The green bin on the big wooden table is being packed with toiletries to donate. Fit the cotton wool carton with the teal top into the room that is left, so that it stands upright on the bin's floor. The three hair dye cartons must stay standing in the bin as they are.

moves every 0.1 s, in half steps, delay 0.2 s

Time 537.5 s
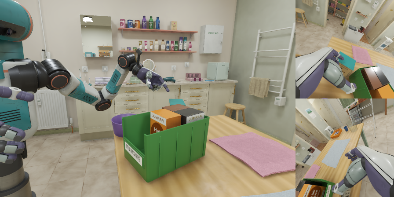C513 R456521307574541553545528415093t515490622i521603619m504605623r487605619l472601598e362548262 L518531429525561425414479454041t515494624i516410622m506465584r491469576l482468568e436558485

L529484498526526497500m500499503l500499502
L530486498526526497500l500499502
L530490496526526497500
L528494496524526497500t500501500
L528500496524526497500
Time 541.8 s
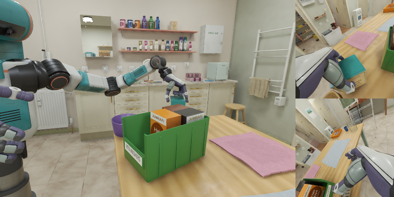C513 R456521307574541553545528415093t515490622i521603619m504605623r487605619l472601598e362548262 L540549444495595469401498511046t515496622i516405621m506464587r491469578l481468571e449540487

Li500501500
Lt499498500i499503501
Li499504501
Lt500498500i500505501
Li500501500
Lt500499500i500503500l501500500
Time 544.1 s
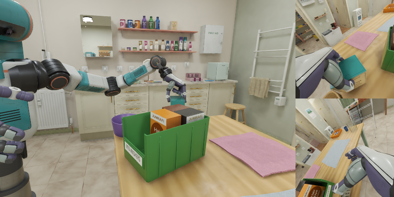C513 R456521307574541553545528415093t515490622i521603619m504605623r487605619l472601598e361548262 L540549444494595469401498511036t515493622i515415623m507468572r492472566l483469557e450539487

L496416495500498500500
L493402490500492500500
L489398482500488500500
L482400468500484500500
L477408455501480502500
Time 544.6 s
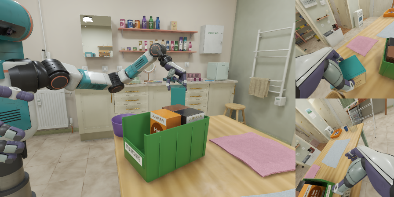C513 R456521307574541553545528415093t515490622i521603619m504605623r487605619l472601598e362548262 L539526442496595468400498506036t515493622i515416623m507467570r492472564l483469556e457530485

L470422440501476502500
L463436427500476500500
L457452416500478500500
L456464411500478500500
L455474409499476502500
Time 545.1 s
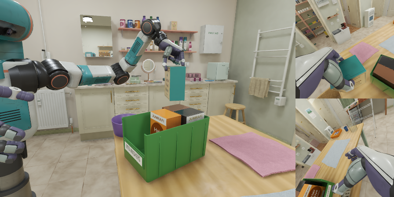C513 R456521307574541553545528415093t515490622i521603619m504605623r487605619l472601598e362548262 L530506424503595468401498484037t515493622i515416623m507467570r492472564l483469556e464516481

L455482407499476502500
L452488405498478501500e528438461
L452492405498478501500
L454496405499476502500
L452496405499476502500
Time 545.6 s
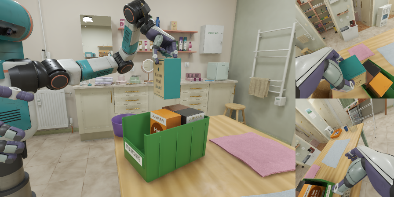C513 R456521307574541553545528415093t515490622i521603619m504605623r487605619l472601598e362548262 L519502401509595469406497465037t515493622i515416623m507467570r492472564l483469556e471499471

L452502405501482502500e514414434
L455504407500486500500e500404434
L457504416498490501500e489410439
L463508429e485426446
L476512453498498501500
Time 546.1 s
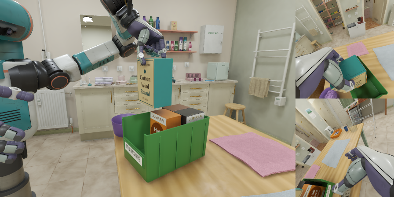C513 R456521307574541553545528415093t515490622i521603619m504605623r487605619l472601598e362548262 L505503372513595471415496448037t515493622i515416623m507467570r492472564l483469556e473475453

L486512473
L495508489t502484499i500509501m500500499r500499498
hold
hold
L498498501
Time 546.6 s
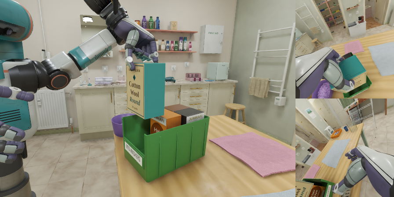C513 R456521307574541553545528415093t515490622i521603619m504605623r487605619l472601598e362548262 L502506365513595471415496447037t515493622i515416623m507467570r492472564l483469556e473469447

L498500501
L500510500
L501526502
L501542502
L501554502
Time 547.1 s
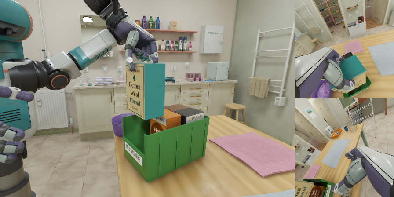C513 R456521307574541553545528415093t515490622i521603619m504605623r487605619l472601598e362548262 L502507365513595470415496447037t515493622i515416623m507467570r492471564l483469556e473470447

L498560501
L498560499
L498560499e515522496
L496558499e517524495
L496554499t500484498
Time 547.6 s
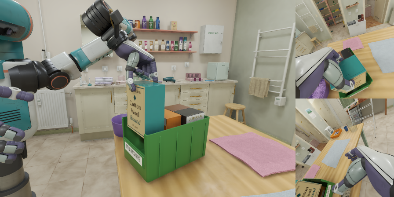C513 R456521307574541553545528415093t515490622i521603619m504605623r487605619l472601598e362548262 L501523365513595471415496447037t515493622i515416623m507467570r492471564l483469556e476475447

L498550499
L498546501
L498542501
L500536500
L500530500
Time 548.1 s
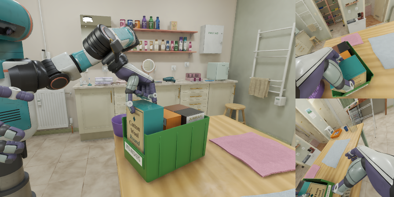C513 R456521307574541553545528415093t515490622i521603619m504605623r487605619l472601598e361548262 L501539364513595471415495447036t515493622i515416623m507467570r492471564l483469556e480479445

L498526501
L498522501
L498518501
L500516500
L500512500
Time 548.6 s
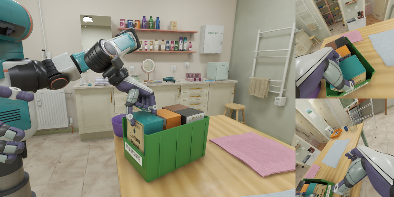C513 R456521307574541553545528415093t515490622i521603619m504605623r487605619l472601598e361548262 L501546364513595471415496447036t515493622i515416623m507467570r492471564l483469556e481481444

L501508502
L499504502
hold
hold
L500502500t501488499i500507500
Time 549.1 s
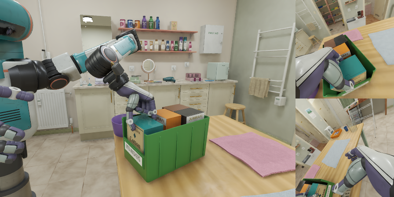C513 R456521307574541553545528415093t515490622i521603619m504605623r487605619l472601598e361548262 L501548364513595470415496447036t515493622i515415623m507467570r492471564l483469556e482482444

Lt500496500i500502500r500500499
L498500501t500501500i500499500r500501500
Lr499500500
Lt500501500r500499500
Lt500501500i500499500r500499500
Lt500503500i500498500
Lt500503500i500497500r500500499
Li500497500
Lt500500499i500499500
Lt500499500i500499500m500499507r500500504l500501504
L499500498i500499500
L498500499r499500503
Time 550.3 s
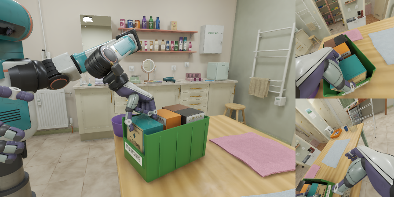C513 R456521307574541553545528415093t515490622i521603619m504605623r487605619l472601598e361548262 L501549364513595471415495447044t515498622i515410622m507467571r493471565l483470557e482482443

L498498499t500499500m500500503r499500503l500499504
Lm500499505r499500503l500499504
Lr500499503l500499504
Lr500499503
Ll500499502
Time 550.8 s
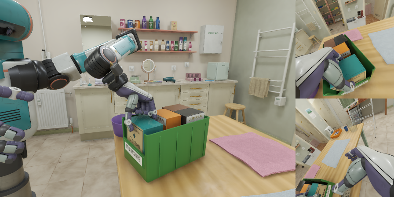C513 R456521307574541553545528415093t515490622i521603619m504605623r487605619l472601598e361548262 L500549364513595471415495447044t515497622i515409622m507466580r492471571l482470563e482481443

Ll500499502
L498498501
L498486501
L498470501e495496505
L498454501e492492509
L497442503t500502500i500498500m499499503r500500502l500500502e487484512
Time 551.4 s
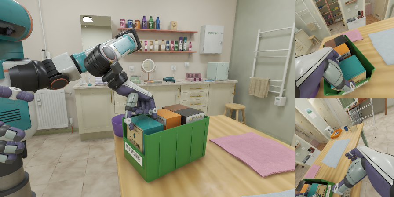C513 R456521307574541553545528415093t515490622i521603619m504605623r487605619l472601598e361548262 L500545364513595471415495447044t515497622i515409622m507466581r492470573l482469565e481481444

L491432505502502499500t500505500i500495499m499499504r500499503l500499502e483478513
L484426509t500501500i500498500m499499504l500499502e482478516
L475432513500500500500t500503500i500496499m500499503r499499502l500499504
L471444516t500506500i500495499r499500502
L475460515i500495499
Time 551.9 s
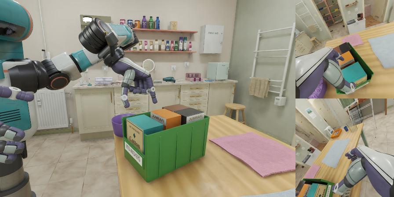C513 R456521307574541553545528415093t515490622i521603619m504605623r487605619l472601598e361548262 L497528366513595471415496448049t515499622i515406621m506464585r492469576l482468568e477476448

L480476512
L489490505
Li500499500
hold
hold
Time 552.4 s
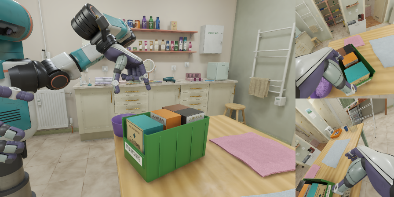C513 R456521307574541553545528415093t515490622i521603619m504605623r487605619l472601598e361548262 L493522368513595471415496448058t515506622i515401620m506464586r491469578l482468570e474474450

hold
hold
hold
hold
hold
